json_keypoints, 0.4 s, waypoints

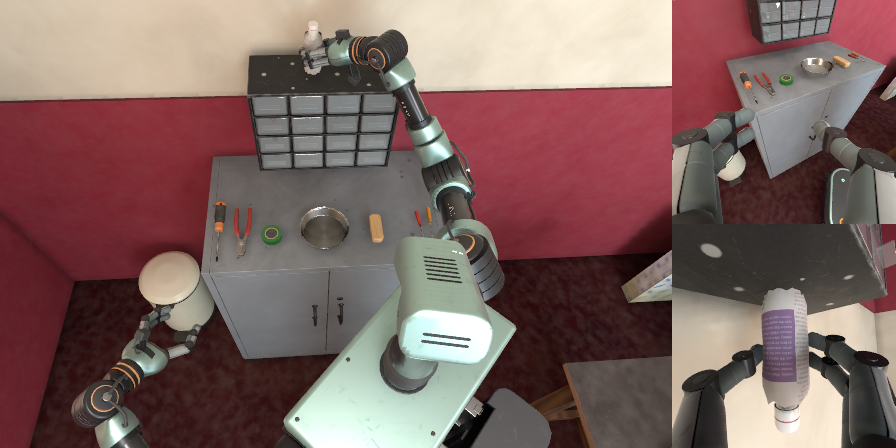R 688 -509 479, 90 0 -43, 0 100 0, 40, tips 0 -27 145, 12 30 146, -12 28 146. L 510 138 198, 27 -86 -44, -96 -28 -4, 62, tips 0 40 146, 12 -38 146, -12 -39 146. Camera 35 195 1167, 33 -43 -84, -76 -65 3
{"right": {"points": [579.9, -509.0, 529.8, 688.4, -539.0, 478.5, 688.5, -479.5, 478.7], "thumb": [0.0, -27.3, 144.5], "index": [11.5, 30.3, 145.9], "middle": [-11.5, 28.3, 145.9]}, "left": {"points": [477.3, 240.7, 250.7, 470.4, 126.3, 196.6, 548.6, 148.9, 200.2], "thumb": [0.0, 39.9, 145.6], "index": [11.5, -38.4, 146.4], "middle": [-11.5, -38.9, 146.0]}}

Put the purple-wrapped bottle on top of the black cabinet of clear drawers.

{"right": {"points": [580.8, -508.2, 528.0, 689.3, -530.9, 476.9, 689.4, -486.2, 476.9], "thumb": [0.0, 2.3, 131.8], "index": [11.5, 4.3, 137.9], "middle": [-11.5, 3.4, 138.0]}, "left": {"points": [475.9, 240.7, 251.2, 469.0, 126.3, 197.2, 547.3, 148.9, 200.9], "thumb": [0.0, 39.7, 145.6], "index": [11.5, -38.0, 146.4], "middle": [-11.5, -38.5, 146.1]}}
